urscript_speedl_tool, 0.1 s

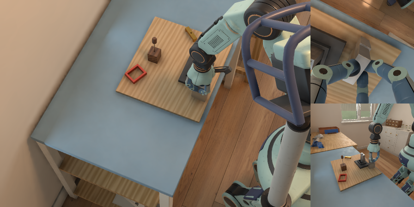R 132 1515 842, 0 100 0, -46 0 -89, 8, tips 0 -13 147, 9 6 147, -10 6 147. Base. Camera 2392, -2 89 46, 100 2 0

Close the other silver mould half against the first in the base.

speedl(in_tool([0.000, 0.000, 0.000, 0.00, 0.00, 0.00]), a=5)
rq_move(252)
set_thumb([0.000, 0.018, -0.009])
set_index([-0.008, -0.005, -0.011])
set_middle([0.035, -0.021, -0.008])
set_base([0.000, 0.000, 0.00])
